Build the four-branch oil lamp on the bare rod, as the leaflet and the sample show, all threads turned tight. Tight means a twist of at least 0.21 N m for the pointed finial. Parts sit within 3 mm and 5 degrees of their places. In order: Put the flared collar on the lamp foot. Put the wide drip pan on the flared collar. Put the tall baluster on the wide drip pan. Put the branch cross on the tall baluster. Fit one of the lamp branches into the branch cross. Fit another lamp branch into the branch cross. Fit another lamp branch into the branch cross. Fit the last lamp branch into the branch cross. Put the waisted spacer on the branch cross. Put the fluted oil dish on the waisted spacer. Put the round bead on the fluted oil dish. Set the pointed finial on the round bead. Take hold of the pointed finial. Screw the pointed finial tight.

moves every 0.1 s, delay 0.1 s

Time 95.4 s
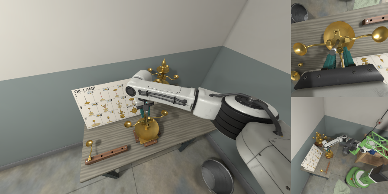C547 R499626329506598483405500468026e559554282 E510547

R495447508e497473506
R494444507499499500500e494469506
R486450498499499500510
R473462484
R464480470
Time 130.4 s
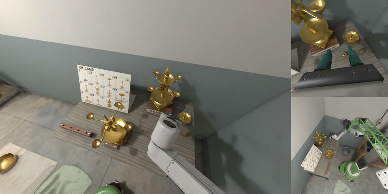C552 R540627314537571560585500447051e560574206 E575552

R545529516499508500500
R541532519499506500500
R535535522499504500500
R529536525500502500500
R521533523
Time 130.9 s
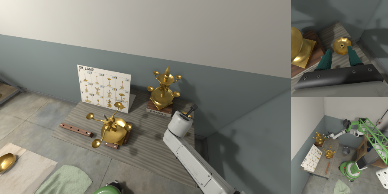C552 R562643323544572553578499437051e556577212 E575552

R514524518
R507514511
R502506505
hold
hold
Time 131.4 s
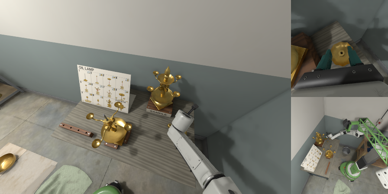C552 R570654331544572553577500436051e548580221 E575552

hold
hold
R503507502
R506514504
R507518504
R505519503
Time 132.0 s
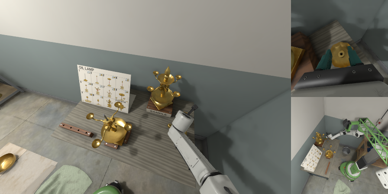C552 R571658332544572554577500437051e547581222 E575552

R503518502
R500515501
R499509500
hold
hold
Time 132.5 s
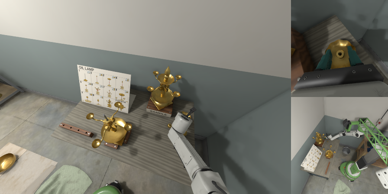C552 R572665333544572553577500437051e541585226 E575552

R500499500500500500460
R500499500500500500460
R500499500500500500460
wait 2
R500500500500500500460
R500500500500500500466
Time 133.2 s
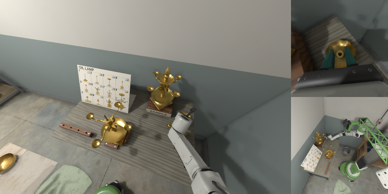C552 R572665333544572553577500437029e541585226 E575552

hold
hold
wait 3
R499489500
R498477498
R495463492
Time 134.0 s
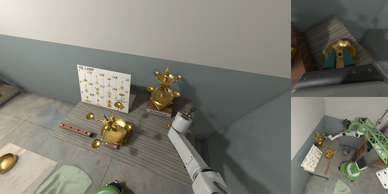C552 R572663333544572554577500437024e541584225 E575552

R487456484e530483476
R479453478e530483472
R472456475500499500500
R463462479500496500500
R456466485500494500500
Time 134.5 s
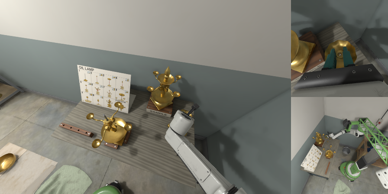C552 R562641323543572554578500438024e555577213 E575552

R449471492500492500500
R447473496500490500500
R445474498500489500500
R444474498500489500500
R444474498500489500500
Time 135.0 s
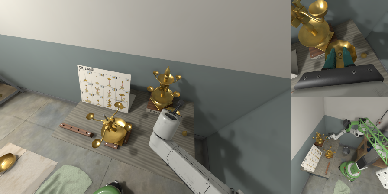C552 R536627319534572560587500451024e559574211 E575552

R446474498500489500500
R446473497500489500500
R447471496500488500500
R448470494500487500500
R448469493500486500500
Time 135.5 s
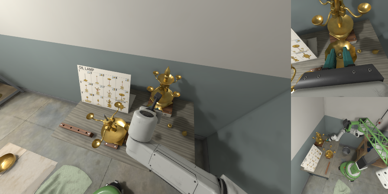C552 R508613318521572566595500470024e557569219 E575552

R448469492500486500500
R450468492500485500500
R448470490500484501500
R446473489500483501500
R444478488501481500500
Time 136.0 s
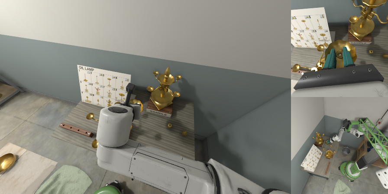C552 R484599314505572569600500494024e554562230 E575552

R444483487501480500500
R445488486500480500500
R448492486500482500500
R462501489500487500500
R478508493500492501500
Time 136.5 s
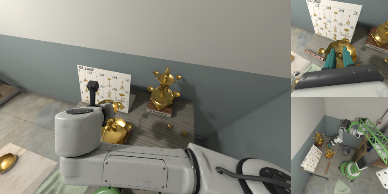C552 R453591307480572566596500530024e546556241 E575552

R492508497500496501500
hold
R500500500
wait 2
R500503500
R500507499
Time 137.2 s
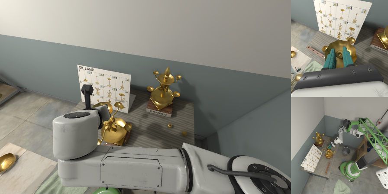C552 R449594306476572565594500534024e544558242 E575552

R500509499
R500510500
R500516500
R500525500
R500527500
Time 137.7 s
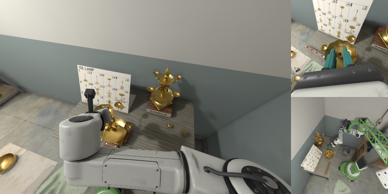C552 R449599306476572565594500534025e544561241 E575552

R500526500
R500519500
R500512500
R499506500
hold
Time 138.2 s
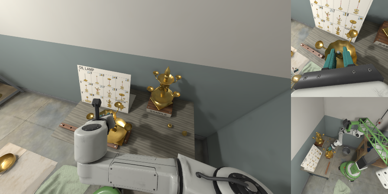C552 R450611306476572565594500534024e543568237 E575552

hold
R499500500500500500519
hold
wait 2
R500500500
hold
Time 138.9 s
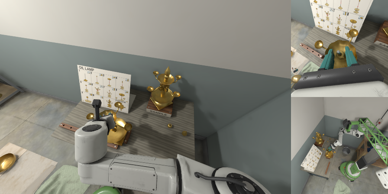C552 R449611306476572565594500534042e543569237 E575552

R502496496
R504489489
R513482487500501500500
R527480489500502500500
R541485498501504500515
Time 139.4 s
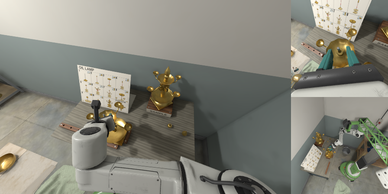C552 R452607302476572566594500534043e546567236 E575552

R549496511501505500500
R552505520501506500500
R553510522502506500500
R552516518502506500500
R551524514502507501500
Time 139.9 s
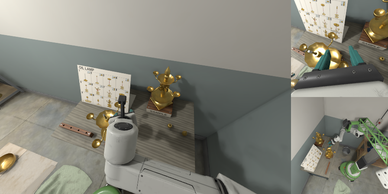C552 R473605306482571568596500526058e559562222 E575552

R547532508502507501500
R541539502502507500500
R537543498502507500500
R538543498502507500500
R541541499502507500500e493528470
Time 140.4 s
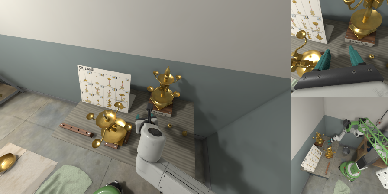C552 R499623311490568573599500513058e562571206 E575552

R543538501502507500500
R545535503502506500500
R548531506502506500500
R549529507502506500500
R549527507502506500500
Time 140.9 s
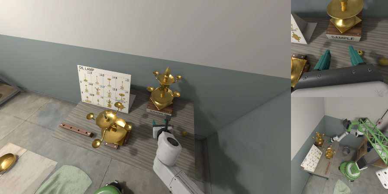C552 R522643312499565576600500502058e558582194 E575552

R542523506501505500500
R531516504501504500500
R518509502
R508504501
hold
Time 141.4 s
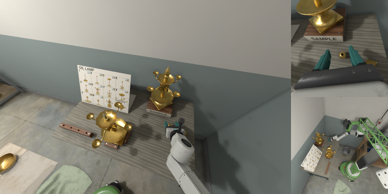C552 R541653315504564577600500494058e556587192 E575552

hold
hold
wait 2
R500508504
R501516508
R500522507
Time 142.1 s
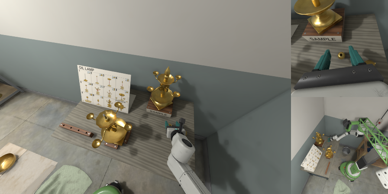C552 R542655316505564577600500494058e555588193 E575552

R501521504
R501520502
R500517501
R499510500
hold
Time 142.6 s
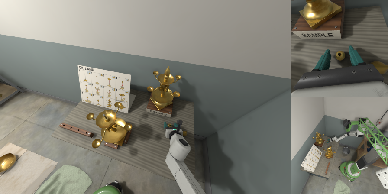C552 R542665318504564577600500494058e548594196 E575552

R501500500
R500500500500500499460
R500500500500500500460
R500499500500500500460
R500499500500500500460
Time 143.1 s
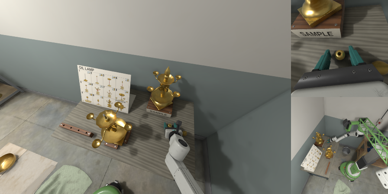C552 R542667318505564577600500494055e547595196 E575552

R499500499500500500460
R500500499500500500463
hold
R500500500
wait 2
R500491500
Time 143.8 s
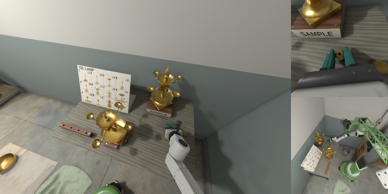C552 R542666318505564577600500494031e547595196 E575552

R498480500e511491497
R490466500500499500500
R478460499500498500500
R467460498500497500500
R459464498500497500500
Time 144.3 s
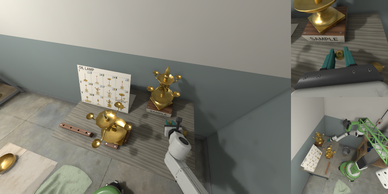C552 R538654318504564577600500495031e554588195 E575552

R455466498500496500500
R454466497500496500500
R455466497500496500500e501492512
R455467498500496500500
R455467498500496500500
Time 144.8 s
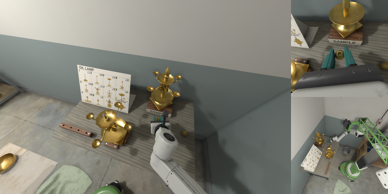C552 R515636316499564577600499502031e557582199 E575552

R455467497500496500500
R454466496500495500500
R454467496500495500500
R454467495500495500500
R454467495500494501500
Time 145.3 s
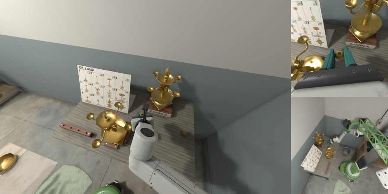C552 R492620315493564577600499510031e556577211 E575552

R454468494500494500500e489493528
R455468494501494500500
R454469492500493500500
R453469490500492500500
R454471487500490500500
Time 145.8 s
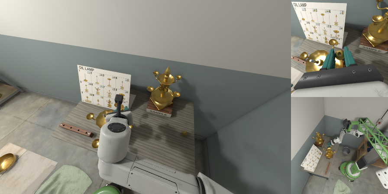C552 R468603311485564576598500520031e551573226 E575552

R457475486500490501500
R469488490500492500500
R481501494500495500500
R493505497
hold
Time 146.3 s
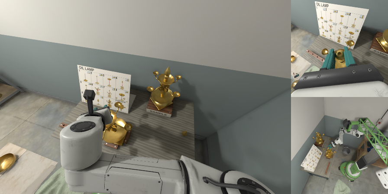C552 R450594306474564572594499534031e544568236 E575552

R500500500
hold
hold
R500503500
R500506499
R500507499
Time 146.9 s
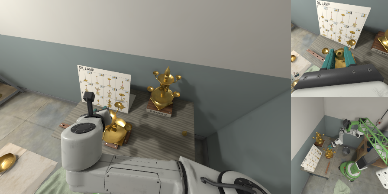C552 R449596306474564572594500535031e544569236 E575552

R500508500
R500510500
R499513500
R499514500
R499516500
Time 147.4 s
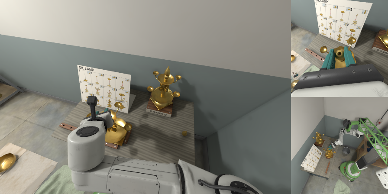C552 R449601306474564572594500534031e544572234 E575552

R499514500
R499510500
R499505500
hold
R499501500
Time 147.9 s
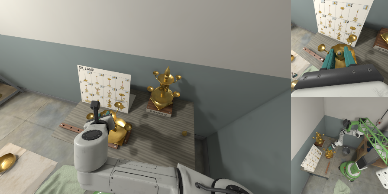C552 R449606306474564573594500534031e543575232 E575552

hold
hold
R499502500500500500520
hold
hold
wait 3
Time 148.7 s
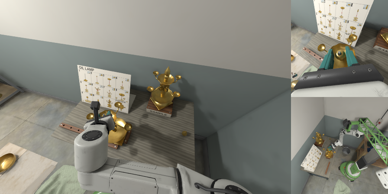C552 R449607306474564573594500534043e543575232 E575552

R500499500
hold
R501496496
R504490489
R514485485498502500500
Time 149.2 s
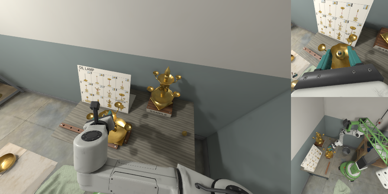C552 R449606305474564573594500534051e543575232 E575552

R527482486496505500500
R540485496494508499507e522484487
R548494509491510498500e520482489
R552502519489512498500
R553505522489513498500
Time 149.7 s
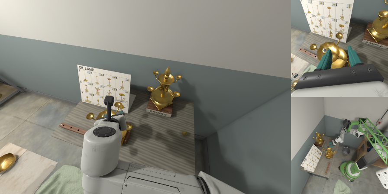C552 R467600303483571568597501523051e552569227 E575552

R554508519489513498500
R554511515489513498500
R554516511488514499500
R553521506488514500500
R551525501489513501500
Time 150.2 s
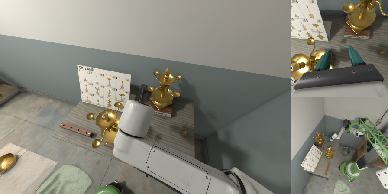C552 R496606311500584554600501498058e559560223 E575552

R549529496489513501500
R547532493489513501500
R546533492489513502500
R545533492489513502500
R545532492490513502500
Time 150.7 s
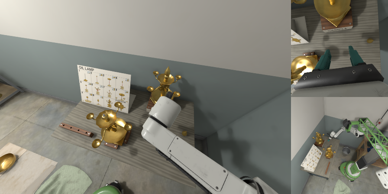C552 R521622309507593535597502475058e562561217 E575552

R546532492490513503500
R546531493490513504500
R546530495490513505500
R546529496490513505500
R546528496490513505500
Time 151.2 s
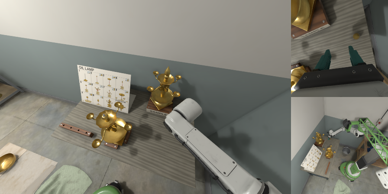C552 R545639305506599516588502453058e562564214 E575552

R544527496490512505500
R538523496492511504500
R527517498495508503500
R516509499497505501500
R507503499
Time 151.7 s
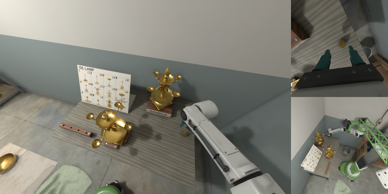C552 R563651304500600501578501437058e557566221 E575552

hold
hold
R501507497
R501515495
R500521495
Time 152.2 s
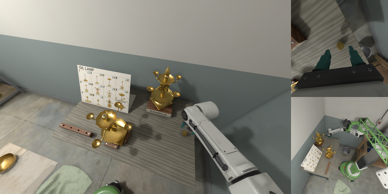C552 R565653303500600500577500436058e557567221 E575552

R500522497
R500523499e492507507
R500523499e491507508
R500520500500500500500
R500518500
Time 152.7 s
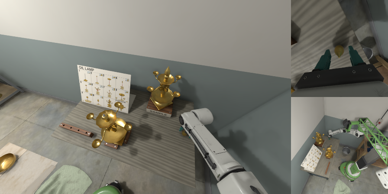C552 R565665302500600500577500436058e553572223 E575552

R500511500
hold
hold
R501499500500500500460
R501499500500500500460
R500499500500500500460
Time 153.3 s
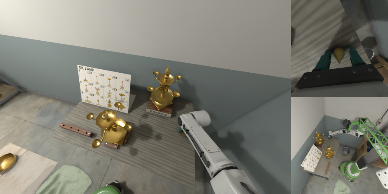C552 R565669302500600500577500436058e550574225 E575552

hold
R500500500500500500460
R500500500500500500460
R500500500500500500462
hold
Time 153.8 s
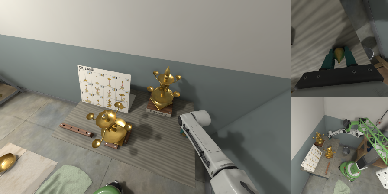C552 R565669302500600500577500436032e550574225 E575552

hold
hold
R500489499
R500476499
R499460500500499500500
R497449499500497500500
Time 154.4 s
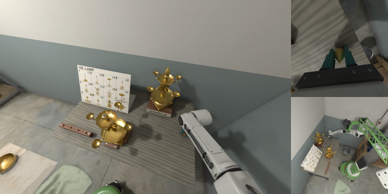C552 R565665302500600500577500436031e552573223 E575552

R496442499500496500500e523471488
R496440498500495500500e521469490
R495441498499495501500e517469492
R495440498499495501500e514471493
R494440498500495500500e513469495
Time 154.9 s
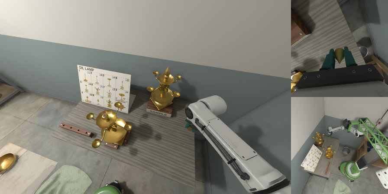C552 R563637301500600500581500442031e563559217 E575552

R494440498500495500500e511469496
R495440498500495500500e509469498
R495441498499495501500e507469499
R495442498499495501500e506467498
R495444499500495500500
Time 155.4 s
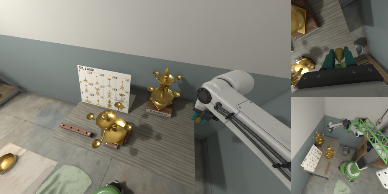C552 R561607300501600500586500449031e568544214 E575552

R496455499500496500500
R496469499500497501500
R498485500
hold
R500499500
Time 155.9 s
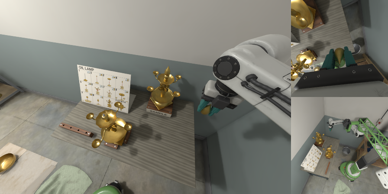C552 R559587299500600500589500455031e570533214 E575552

hold
hold
B497499503
B488496511
B476492521
B465487531
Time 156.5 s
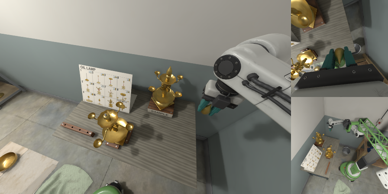C552 R559587299499600500589501455031e569533213 E575552

R499498500500500499500 B456483541
B449481548
B445479552
B443477554
B444478552
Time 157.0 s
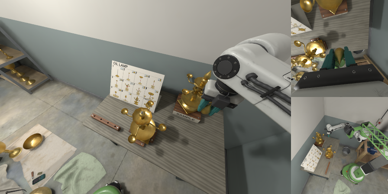C552 R559587299500600500589500455031e570533214 E575552

B448480548
B455483542
B464487533
B475492523
B488496511
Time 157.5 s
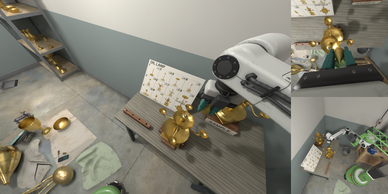C552 R559587299501600500589500455031e570533214 E575552

hold
hold
hold
hold
hold
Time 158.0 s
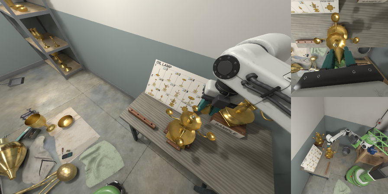C552 R559587299500600500589500455031e570533214 E575552

R497503498500498500500 B500500500
R493509497500495500500
R489515495500493500500
R488518494500492500500
R489515494500492501500
